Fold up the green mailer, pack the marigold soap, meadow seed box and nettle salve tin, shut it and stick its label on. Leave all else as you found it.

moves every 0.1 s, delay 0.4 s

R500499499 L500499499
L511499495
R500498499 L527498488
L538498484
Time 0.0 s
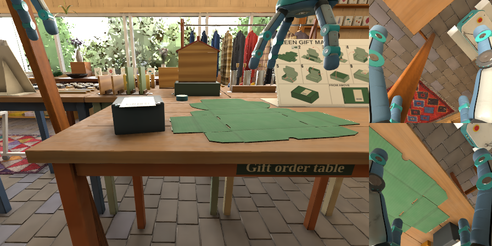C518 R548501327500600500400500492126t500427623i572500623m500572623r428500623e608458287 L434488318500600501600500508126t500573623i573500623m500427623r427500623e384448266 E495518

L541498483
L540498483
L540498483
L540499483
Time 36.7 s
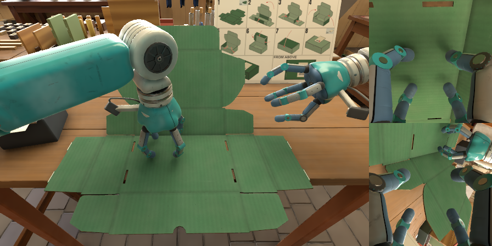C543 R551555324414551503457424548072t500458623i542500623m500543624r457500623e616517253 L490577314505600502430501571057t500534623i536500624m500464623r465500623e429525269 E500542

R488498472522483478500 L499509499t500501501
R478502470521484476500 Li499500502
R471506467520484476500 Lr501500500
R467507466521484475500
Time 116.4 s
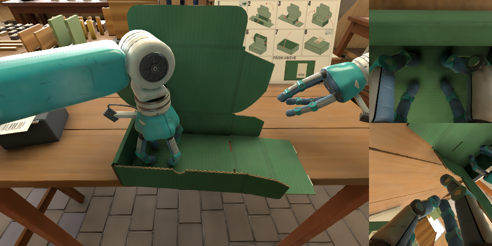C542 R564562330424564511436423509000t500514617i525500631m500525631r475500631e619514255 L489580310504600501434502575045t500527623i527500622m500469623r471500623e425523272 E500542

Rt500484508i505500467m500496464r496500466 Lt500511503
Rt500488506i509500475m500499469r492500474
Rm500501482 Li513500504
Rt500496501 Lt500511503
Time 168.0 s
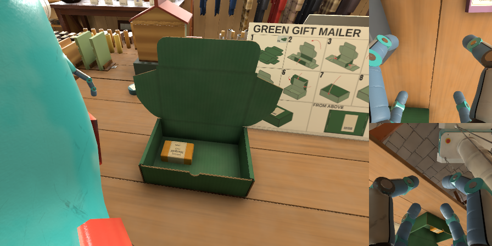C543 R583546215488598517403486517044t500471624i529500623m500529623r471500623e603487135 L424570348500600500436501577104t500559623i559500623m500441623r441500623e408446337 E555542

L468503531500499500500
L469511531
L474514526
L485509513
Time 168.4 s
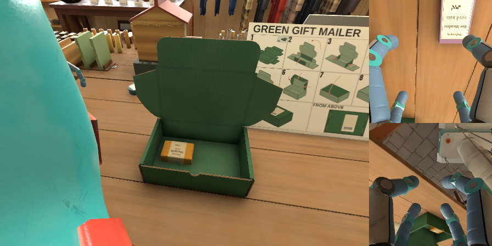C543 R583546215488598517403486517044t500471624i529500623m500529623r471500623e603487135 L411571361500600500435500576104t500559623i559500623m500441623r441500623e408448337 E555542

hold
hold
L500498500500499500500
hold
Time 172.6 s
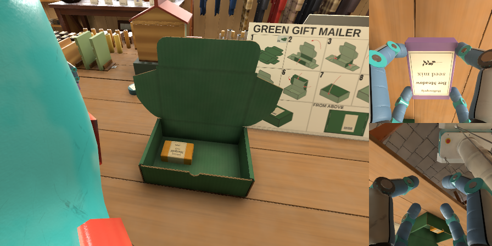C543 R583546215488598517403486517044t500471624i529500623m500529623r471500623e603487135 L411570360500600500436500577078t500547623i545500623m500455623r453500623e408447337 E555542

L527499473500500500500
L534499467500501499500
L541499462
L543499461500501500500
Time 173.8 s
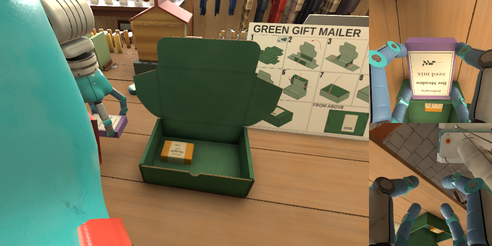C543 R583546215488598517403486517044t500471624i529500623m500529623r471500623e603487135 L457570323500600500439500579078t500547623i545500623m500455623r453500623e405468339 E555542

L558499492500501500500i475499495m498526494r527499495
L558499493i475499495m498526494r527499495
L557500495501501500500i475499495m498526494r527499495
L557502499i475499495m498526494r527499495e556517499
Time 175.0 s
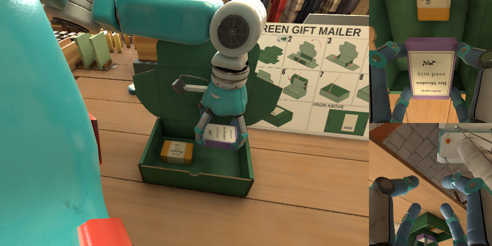C543 R583546215488598517403486517044t500471624i529500623m500529623r471500623e603487135 L521571315500600500442500581078t500547623i545500623m500455623r453500623e452513341 E555542

L498529485i475499495m498526494r527499495
L498538487i475499495m497526494r527499495
L498540494i475499495m497526494r527499495
L499532499i475499495m497526494r527499495
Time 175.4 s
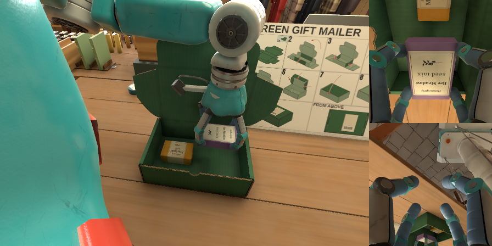C543 R583546215488598517403486517044t500471624i529500623m500529623r471500623e603487135 L521571315500600500442500581078t500547623i545500623m500455623r453500623e452513341 E555542

L499522500i475499495m497526494r527499495
L500510499i475499495m497526494r527499495
L499503500i475499495m497526494r527499495
Li475499495m497526494r527499495
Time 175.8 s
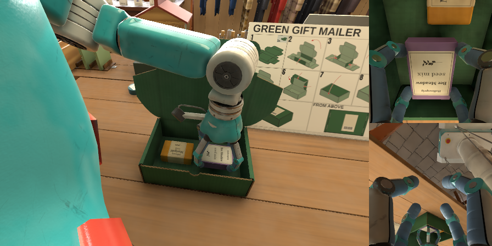C543 R583546215488598517403486517044t500471624i529500623m500529623r471500623e603487135 L520586310500600500442500581078t500547623i545500623m500455623r453500623e453520336 E555542

Li475499495m497526494r527499495
Lt500486498i479499496m497522496r523499496
Lt500494499i491500499m499510499r510500499
Lt500501500i501500500m500499500r499500500
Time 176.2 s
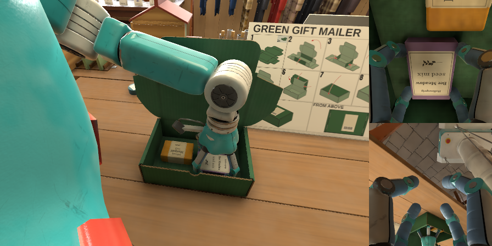C543 R583546215488598517403486517044t500471624i529500623m500529623r471500623e603487135 L520592310500600500442500581078t500547623i545500623m500455623r453500623e453522334 E555542

Lt500502500i502500500m500498500r498500500
Lt500503500i502500500m500498500r498500500
Lt500503500i503500500m500497500r497500500
Lt500506500i508500500m500492500r494500500
Li508500500m500492500r494500500
Lt500502500i505500500m500495500r497500500
Lt500499500i501500500m500499500
L500498499r501500500
L500490499m500501500
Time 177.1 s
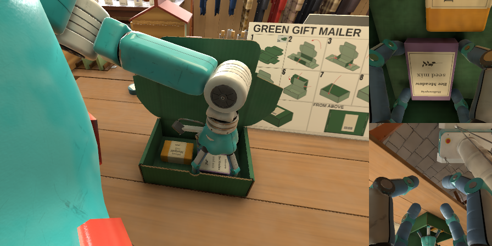C543 R583546215488598517403486517044t500471624i529500623m500529623r471500623e603487135 L520592310500600500442500581090t500553623i550500623m500450623r448500623e453522334 E555542

L500479500
L500470500
L500465500
L499461500
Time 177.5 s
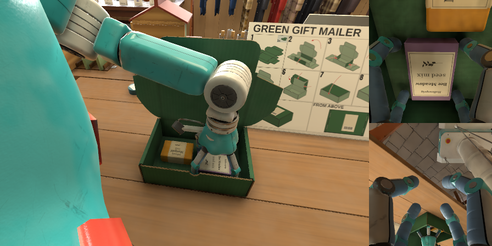C543 R583546215488598517403486517044t500471624i529500623m500529623r471500623e603487135 L520592310500600500442500581096t500554623i555500623m500445623r445500623e453522334 E555542

L498459500
L481470504501499501500
L459487507501498501500
L446497510500497500500
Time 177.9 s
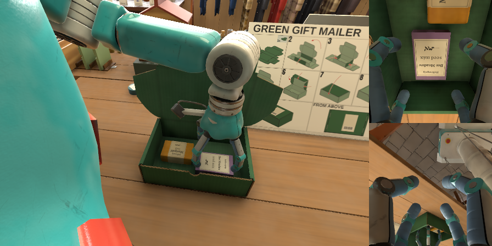C543 R583546215488598517403486517044t500471624i529500623m500529623r471500623e603487135 L520579310501600500442500581095t500554623i555500623m500446623r445500623e452518337 E555542

L444499510500496499500
L445499509501496500500
L445498508501497500500
L445498509501497500500
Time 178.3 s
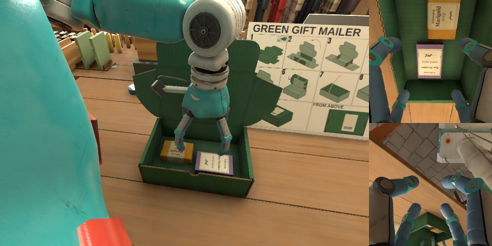C543 R583546215488598517403485517044t500471624i529500623m500529623r471500623e603487135 L509569313500600501440499580095t500554623i555500623m500446623r445500623e445511341 E555542

L445499508501496500500
L445499507501496500500
L445498508501496500500
L449498511501496500500
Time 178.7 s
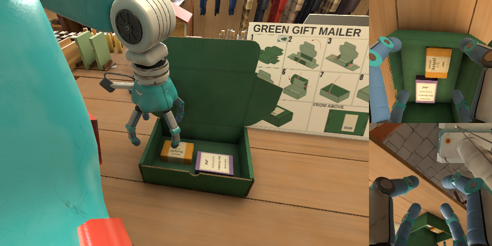C543 R583546215488598517403485517044t500471624i529500623m500529623r471500623e603487135 L485569317501600502436499577095t500554623i555500623m500446623r445500623e422498342 E555542

L454499516501497499500
L467498527501497499500
L482498539501496500500
L494498549501496500500
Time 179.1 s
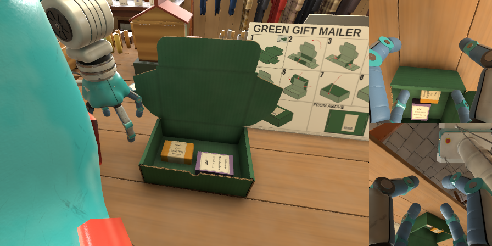C543 R583546215488598517403486517044t500471624i529500623m500529623r471500623e603487135 L461569322501600504432498573095t500554623i555500623m500446623r445500623e406476340 E555542

L499498554501496500500
L501497556501496500500
L501497555501497499500
L502498555501497499500
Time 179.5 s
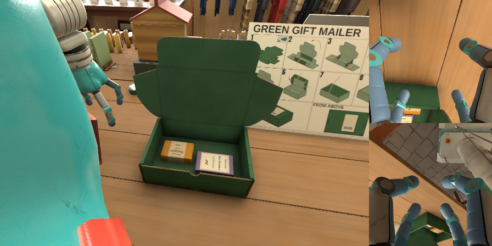C543 R583546215488598517403486517044t500471624i529500623m500529623r471500623e603487135 L449569335501600506428497569095t500554623i555500623m500446623r446500623e406457338 E555542

L502500555501496500500
L503501555501496500500
L503502555502497500500
L503503556502497500500
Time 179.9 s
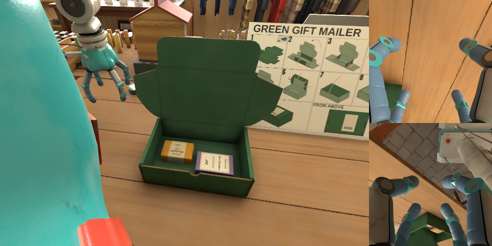C543 R583546215488598517403486517044t500471624i529500623m500529623r471500623e603487135 L450568360502600507424497565095t500554623i555500623m500446623r446500623e408456339 E555542

L504504556502497499500
L504510552502497499500
L502517546502497500500
L501514529
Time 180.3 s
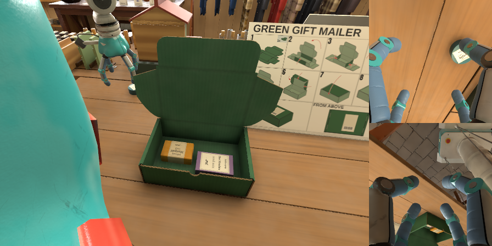C543 R583546215488598517403486517044t500471624i529500623m500529623r471500623e603487135 L452569384501600509421496561095t500554623i555500623m500446623r446500623e409467341 E555542

L500505511501499501500
hold
L498498499501499500500
hold
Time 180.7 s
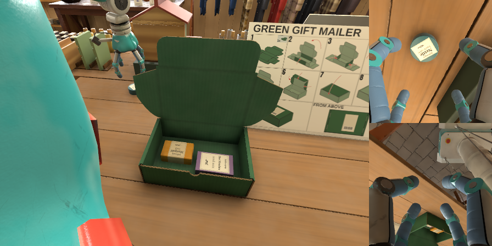C543 R583546215488598517403486517044t500471624i529500623m500529623r471500623e603487135 L454575404502600509418497557095t500554623i555500623m500446623r446500623e417484345 E555542

L499500500500500500500t500498500i497500500m500503500r503500500
L499512495496500501500t500496500i495500500m500506500r506500500
L498526489492500501500t500496500i495500500
L498530489493500501500t500497500i496500500
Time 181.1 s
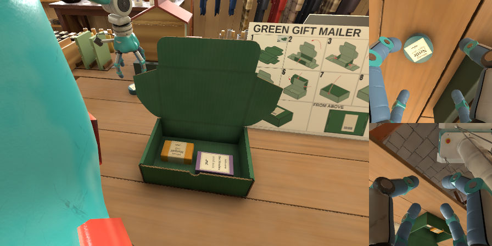C543 R583546215488598517403486517044t500471624i529500623m500529623r471500623e603487135 L453575406502599510418496556095t500554623i555500623m500446623r446500623e420487345 E555542

L499526493496500501500t500501500m500502500r502500500
L499522497t500496500i490500500m500510500r511500500
L499519499499500500500t500501500i499500500m500501500r501500500
L500512500t500499500m500498500r498500500
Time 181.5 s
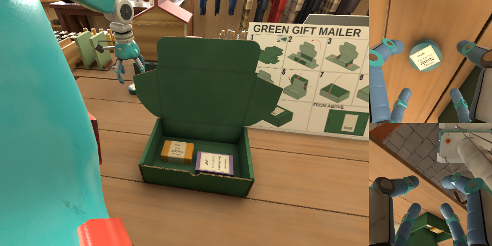C543 R583546215488598517403486517044t500471624i529500623m500529623r471500623e603487135 L453583403501600503418499557086t500550623i550500623m500451623r450500623e423492345 E555542

Li504500500
hold
hold
Lt500497500i497500500m500503500r503500500
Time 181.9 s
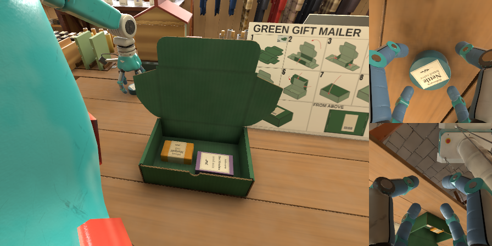C543 R583546215488598517403486517044t500471624i529500623m500529623r471500623e603487135 L453593401500600500418500557081t500549623i546500623m500455623r455500623e429500344 E555542

Lt500495500i495500500m500505500r505500500
Lt500495500i495500500m500505500r505500500
Lt500495500i495500500m500505500r505500500
Lt500495500i495500500m500505500r505500500
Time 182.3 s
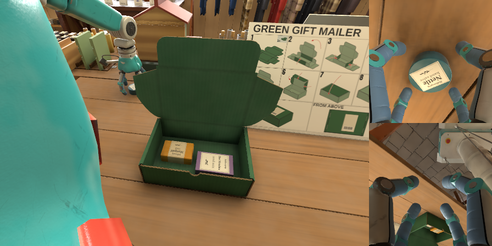C543 R583546215488598517403486517044t500471624i529500623m500529623r471500623e603487135 L453593401500600500418500557084t500549623i548500623m500452623r452500623e430501344 E555542

Lt500495500i495500500m500505500r505500500
Lt500495500i495500500m500505500r505500500
Lt500495500i495500500m500505500r505500500
Lt500495500i495500500m500505500r505500500
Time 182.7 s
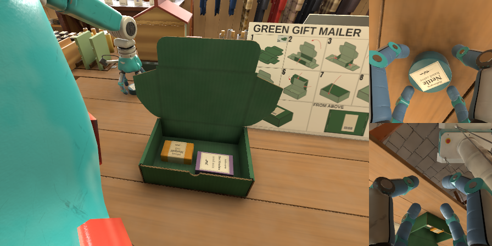C543 R583546215488598517403486517044t500471624i529500623m500529623r471500623e603487135 L453593401500600500418500557072t500543623i543500623m500457623r458500623e430501344 E555542

Lt500495500i495500500m500505500r505500500
Lt500495500i495500500m500505500r505500500
Lt500495500i495500500m500505500r505500500
Lt500501500i495500500m500501500r500500501
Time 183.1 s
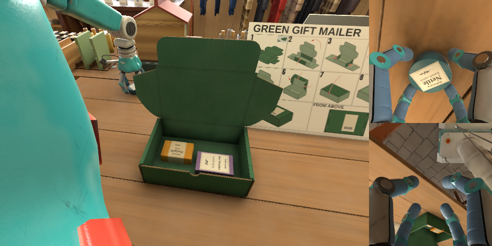C543 R583546215488598517403486517044t500471624i529500623m500529623r471500623e603487135 L453593401500600500418500557060t500537623i537500623m500463623r463500623e430501344 E555542

Lt500495499i493500498m500508498r507500498
Lt500488496i484500494m500517494r517500494
Lt500481493i476500490m500526490r526500489
L499498500i476500490
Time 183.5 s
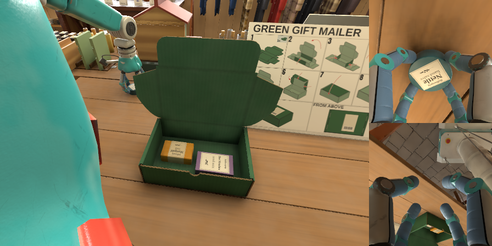C543 R583546215488598517403486517044t500471624i529500623m500529623r471500623e603487135 L453593401500600500418500557052t500532623i533500623m500466623r467500623e430501344 E555542

L499479500
L499456499t500483494r524500491
L499446495500502500500
L499450489500503500500
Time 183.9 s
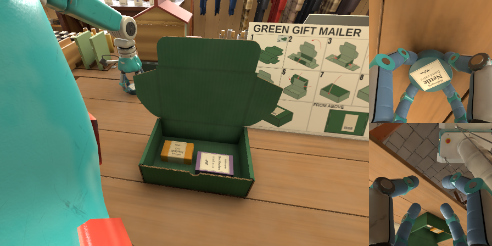C543 R583546215488598517403486517044t500471624i529500623m500529623r471500623e603487135 L453593401500600500418500557049t500531623i531500623m500468623r468500622e430501344 E555542

L499465475500503500500e474457496
L497481458499504500500
L496492446499504500500
L496496443500503500500
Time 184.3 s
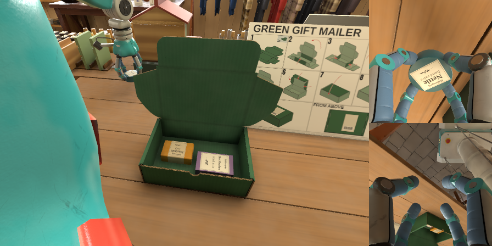C543 R583546215488598517403486517044t500471624i529500623m500529623r471500623e603487135 L453576400500600500419500558049t500531623i531500623m500468623r468500622e421490345 E555542

L497497441499503500500
L497497441499504499500
L498499442499504499500
L498500442499503500500
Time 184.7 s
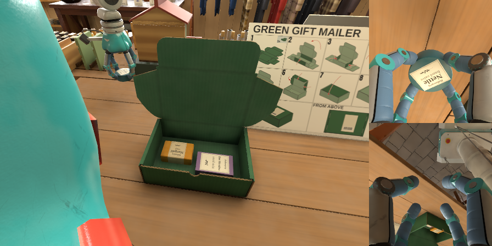C543 R583546215488598517403486517044t500471624i529500623m500529623r471500623e603487135 L451569382499600501422499562049t500531623i531500623m500468623r468500622e411473342 E555542

L498500442499503500500
L498500442500504500500
L500500444500504500500
L504500447499503500500
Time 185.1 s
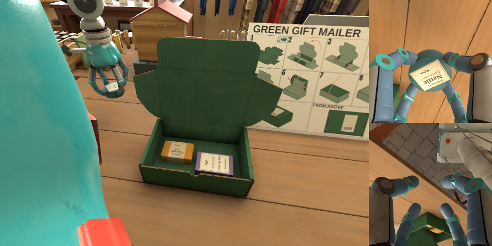C543 R583546215488598517403486517044t500471624i529500623m500529623r471500623e603487135 L450569357500600501425500567049t500531623i531500623m500468623r468500622e407459340 E555542

L517500458499503500500
L532500471500504500500
L546500483500504500500
L553500489500503500500
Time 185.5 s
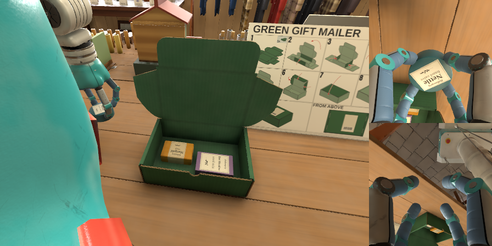C543 R583546215488598517403486517044t500471624i529500623m500529623r471500623e603487135 L450569333500600501429500571049t500531623i531500623m500468623r468500622e406457339 E555542

L556499491500504500500
L556499491500504500500
L556499491500504500500
L556499490500503500500
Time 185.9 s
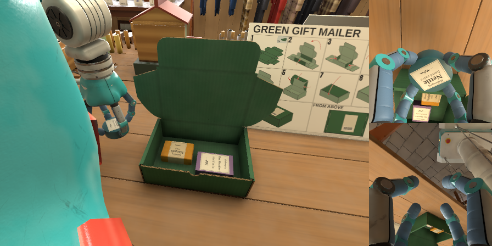C543 R583546215488598517403486517044t500471624i529500623m500529623r471500623e603487135 L465570321500600500433500574049t500531623i531500623m500468623r468500622e405474339 E555542

L556499488500503500500
L555500486500504499500
L555501489501504499500
L553503493501503500500
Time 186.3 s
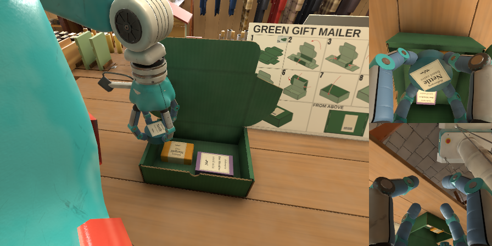C543 R583546215488598517403486517044t500471624i529500623m500529623r471500623e603487135 L490570317500600500437500578049t500531623i531500623m500468623r468500622e420498341 E555542

L536502497500502500500
L514500499
hold
hold
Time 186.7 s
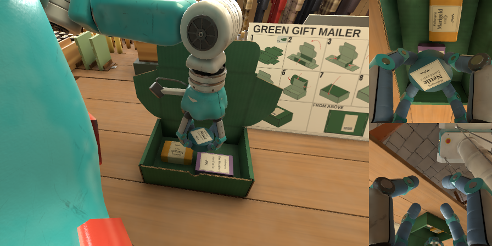C543 R583546215488598517403486517044t500471624i529500623m500529623r471500623e603487135 L514570311500600500441500581049t500531623i531500623m500468623r468500622e444512340 E555542

hold
R500499500
L499505500m499524491
L499521500
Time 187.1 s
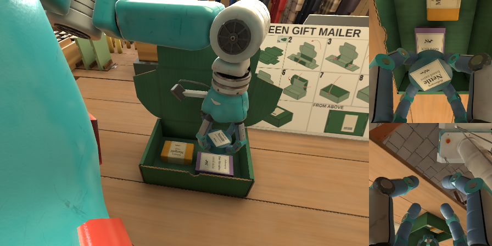C543 R583546215488598517403486517044t500471624i529500623m500529623r471500623e603487135 L520571311500600500442500582049t500531623i531500623m500468623r468500622e453515339 E555542

L499532499m499524491
L499532499m499524491
L500525500m499524491
L500517500m499524491
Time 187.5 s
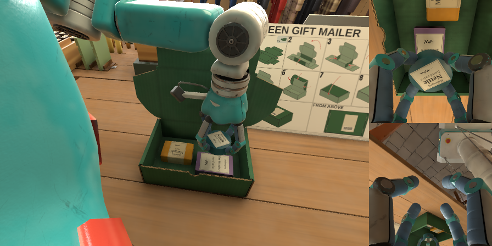C543 R583546215488598517403486517044t500471624i529500623m500529623r471500623e603487135 L520573311500600500442500582049t500531623i531500623m500468623r468500622e453515339 E555542

L499509500m499524491
L499503499m499524491
Lm499524491
Lm498524491
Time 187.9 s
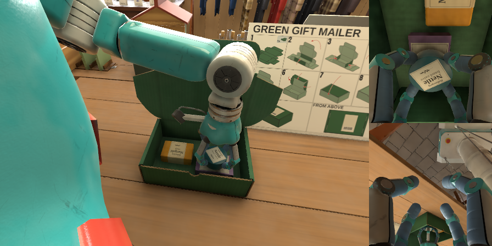C543 R583546215488598517403486517044t500471624i529500623m500529623r471500623e603487135 L520586311500600500442500582049t500531623i531500623m500468623r468500622e452520335 E555542

Lm498524491
Lt500490497i485500496m499515496r515500496
Lt500498500i497500500m500503500r503500500
Lt500501500i501500500m500499500r499500500
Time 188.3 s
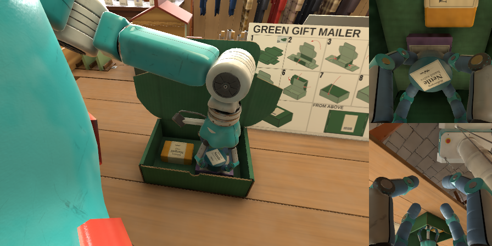C543 R583546215488598517403486517044t500471624i529500623m500529623r471500623e603487135 L520588311500600500442500582049t500531623i531500622m500468623r468500622e452521335 E555542

Lt500502500i502500500m500498500r498500500
Lt500503500i503500500m500497500r497500500
Lt500506500i506500500m500494500r495500500
Li506500500r495500500
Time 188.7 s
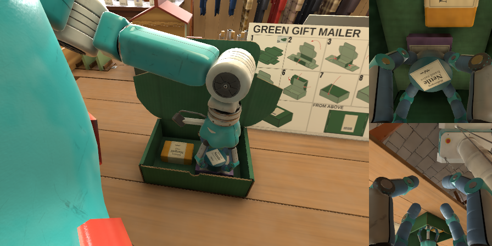C543 R583546215488598517403486517044t500471624i529500623m500529623r471500623e603487135 L520588311500600500442500582051t500532623i532500623m500467623r467500623e452521335 E555542

Lt500504500
hold
hold
L500494500
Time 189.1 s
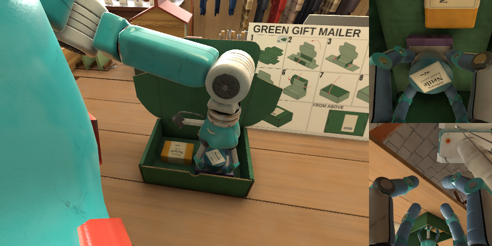C543 R583546215488598517403486517044t500471624i529500623m500529623r471500623e603487135 L520588311500600500442500582060t500537623i536500623m500463623r463500623e452521335 E555542

L500482500
L500468500
L500456499
L501456499500503500500
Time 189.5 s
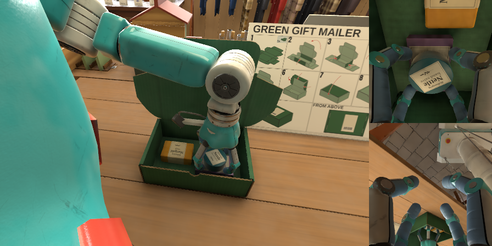C543 R583546215488598517403486517044t500471624i529500623m500529623r471500623e603487135 L520588311500600500442500582065t500539623i539500623m500461623r461500623e452521335 E555542

L505469496499512498500
L510482494498519497500
L511487493497521497500
L511487493497521497500
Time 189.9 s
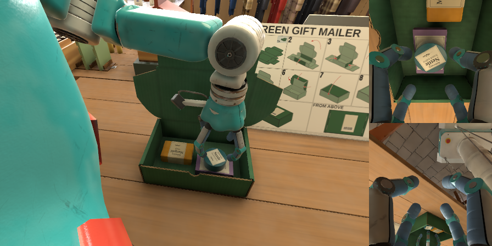C543 R583546215488598517403486517044t500471624i529500623m500529623r471500623e603487135 L520573311500600500443500582065t500539623i539500623m500461623r461500623e453517338 E555542

L511487493498521497500
L512487493498521497500
L511487493498521497500
L511487493498521497500
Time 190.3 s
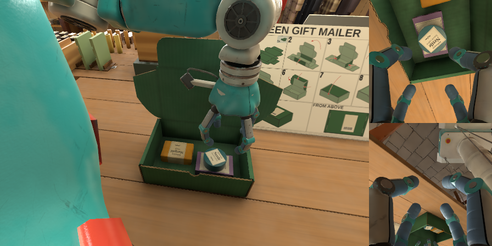C543 R583546215488598517403486517044t500471624i529500623m500529623r471500623e603487135 L524565308504600497467504594065t500539623i539500623m500461623r461500623e456512341 E555542

L511487493498521497500
L510488494498518497500
hold
L501497499499502499500
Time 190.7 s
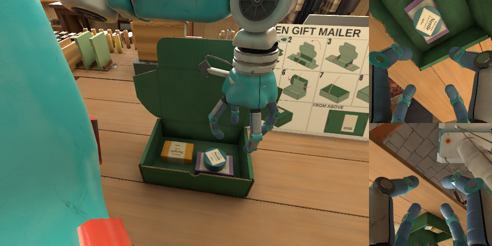C543 R583546215488598517403486517044t500471624i529500623m500529623r471500623e603487135 L530560305507599493498508600065t500539623i539500623m500461623r461500623e461508343 E555542

hold
L499499500500500500500
B500500502
B500500508
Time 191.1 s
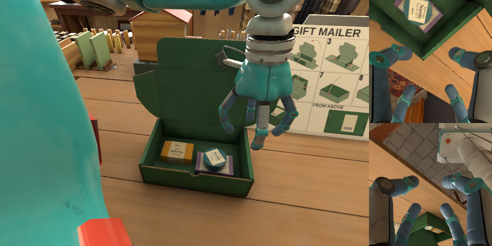C543 R583546215488598517403486517044t500471624i529500623m500529623r471500623e603487135 L533557303508599489519509598065t500539623i539500623m500461623r461500623e464506343 E555542

B500500519
B500500531
B500501541
L498499500 B500502549
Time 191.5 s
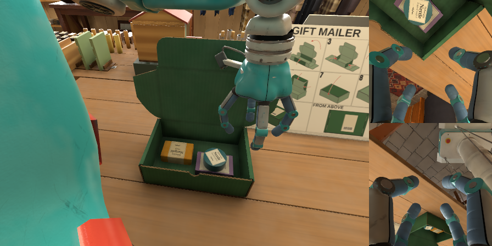C543 R583546215488598517403486517044t500471624i529500623m500529623r471500623e603487135 L533557303508599489519510598065t500539623i539500623m500461623r461500623e464506344 E555542

R500499501 B500503558
R500499501 B500505566
B500507571
B500509574
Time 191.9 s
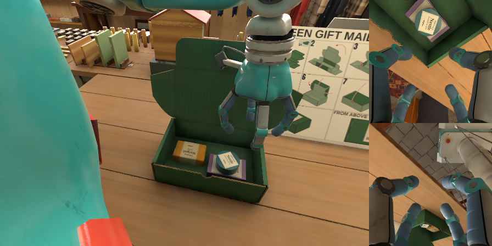C543 R583546215488598517403486517044t500471624i529500623m500529623r471500623e602487133 L533557303508599489519510598065t500539623i539500623m500461623r461500623e467506344 E555542

B500511576
R500499501 L500499501 B500514576
B499516574
L499499500 B499519569
